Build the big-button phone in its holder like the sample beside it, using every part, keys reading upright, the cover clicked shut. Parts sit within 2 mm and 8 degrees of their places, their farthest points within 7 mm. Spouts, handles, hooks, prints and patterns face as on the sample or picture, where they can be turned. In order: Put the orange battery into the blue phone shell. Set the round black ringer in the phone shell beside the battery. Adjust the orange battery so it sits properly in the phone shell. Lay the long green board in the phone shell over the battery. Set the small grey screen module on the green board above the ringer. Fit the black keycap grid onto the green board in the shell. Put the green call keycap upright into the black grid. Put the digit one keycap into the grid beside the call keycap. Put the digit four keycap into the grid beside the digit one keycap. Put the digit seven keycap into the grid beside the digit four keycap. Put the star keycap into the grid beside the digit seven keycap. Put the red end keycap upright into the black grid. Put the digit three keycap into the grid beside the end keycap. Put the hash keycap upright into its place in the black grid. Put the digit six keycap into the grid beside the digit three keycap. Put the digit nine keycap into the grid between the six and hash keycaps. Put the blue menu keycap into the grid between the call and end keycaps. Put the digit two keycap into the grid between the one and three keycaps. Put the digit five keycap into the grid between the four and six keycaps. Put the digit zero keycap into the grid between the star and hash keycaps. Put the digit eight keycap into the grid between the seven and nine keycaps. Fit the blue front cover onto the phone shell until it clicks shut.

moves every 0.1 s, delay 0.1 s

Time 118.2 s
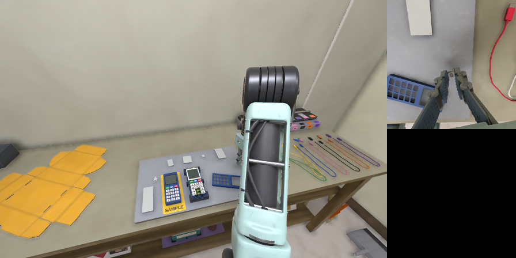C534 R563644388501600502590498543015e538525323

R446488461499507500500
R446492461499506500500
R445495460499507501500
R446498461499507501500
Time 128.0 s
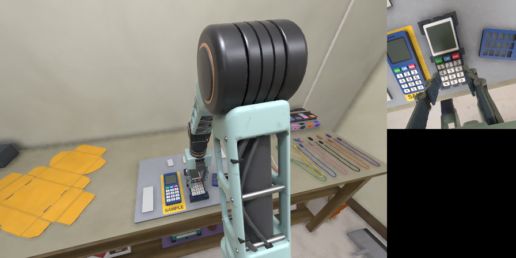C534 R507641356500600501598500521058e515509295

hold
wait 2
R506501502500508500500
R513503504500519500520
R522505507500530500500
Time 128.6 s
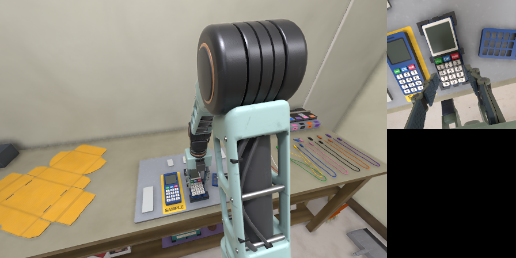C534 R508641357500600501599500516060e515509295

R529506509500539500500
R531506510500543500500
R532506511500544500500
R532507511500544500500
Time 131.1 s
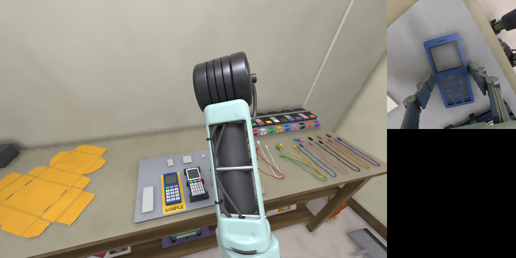C534 R546653368500600501487501401080e515520316

hold
hold
hold
R499498500500499500500
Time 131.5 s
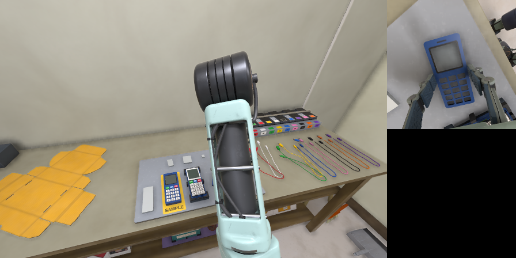C534 R546653368499600501487501401070e515520316

R494490500500492500500
R486482499500482500500
R477480498500470499500
R470483497499461500500
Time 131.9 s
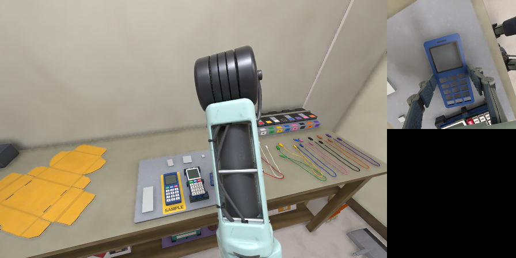C534 R542648368499600501506501400070e515518313

R467486497499457500500
R466489497500456500500
R465493497500455501500
R466495497500455501500
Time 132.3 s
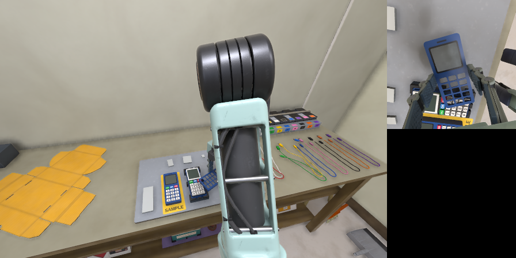C534 R528642367500600501566501425070e515513305

R467498497500456500500
R466500497500456500500e495499497
R467503497499457501500e494501500
R470505498499461501500
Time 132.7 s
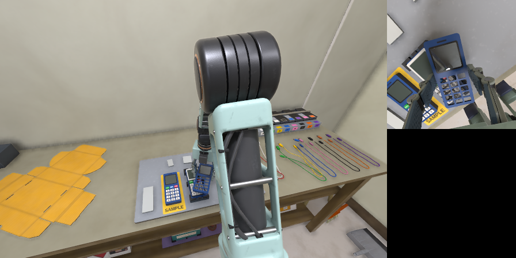C534 R513642366500600501598500482070e514512302

R478506498500470501500
R487506498501483501500
R494504499500492500500
hold
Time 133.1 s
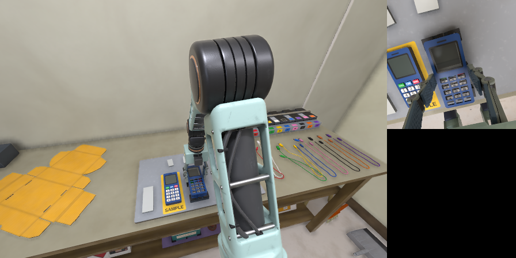C534 R505644365499600501598501519070e512513303

hold
hold
R500503500
R500506501
R500508501501500500500
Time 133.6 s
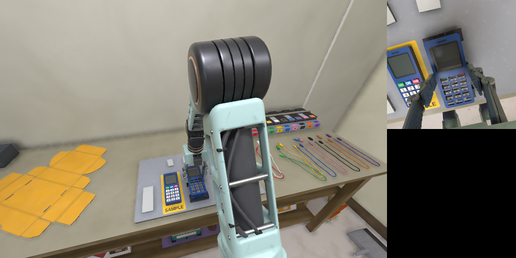C534 R504644365500600501598500521070e512513304

R500507501
R500506500
R500505500
R500506500
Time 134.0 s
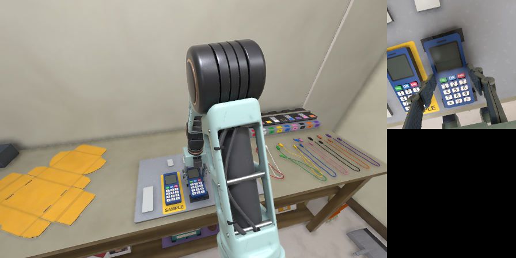C534 R504647366500600501598500521070e511514305

R500505500
hold
R500505500
hold
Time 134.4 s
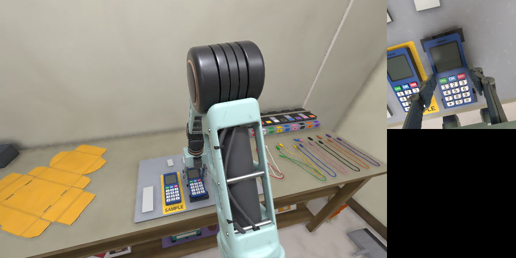C534 R504648366499600501598501521070e511514306

hold
hold
R500502500
R500501500500500500510
R500500500500500500506
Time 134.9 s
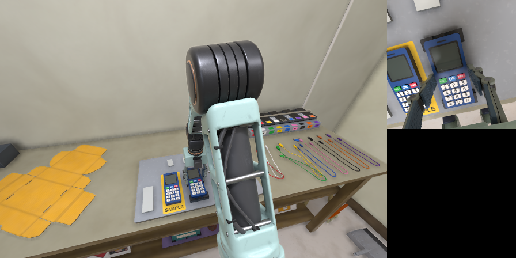C534 R504648366500600501598500521070e511514306

R500500500
hold
R500496500
R500478499
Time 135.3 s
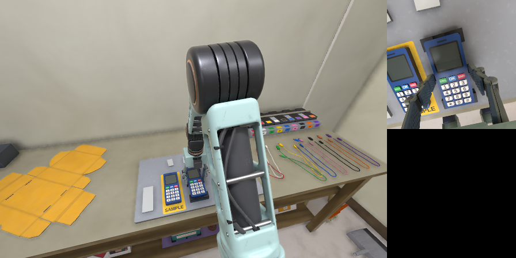C534 R504648366500600501598500521077e511514306

R501459497500500500512
R502457494
R502466493499500500521
R502478495
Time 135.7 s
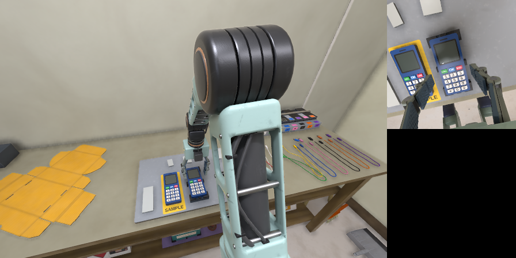C534 R505634364499600502598500521088e514509296

R501487497
R501494498
hold
hold
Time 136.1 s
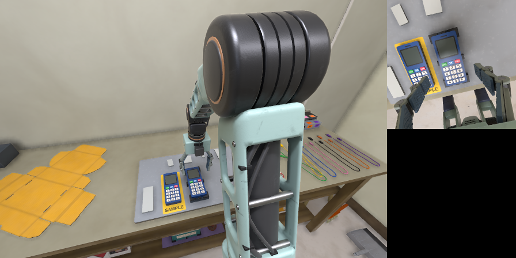C534 R505627362499600501598500521100e516507291

hold
hold
hold
hold
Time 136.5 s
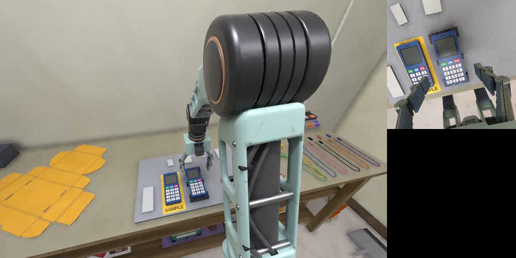C534 R506627362500600501598500521100e516507291

hold
hold
hold
hold
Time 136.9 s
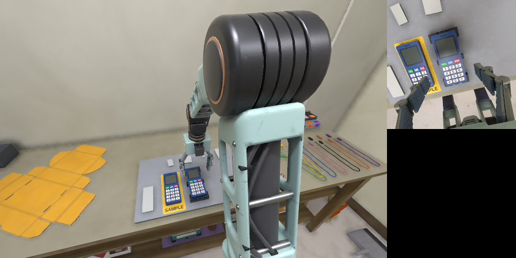C534 R505627362500600501598500521100e516507291

done
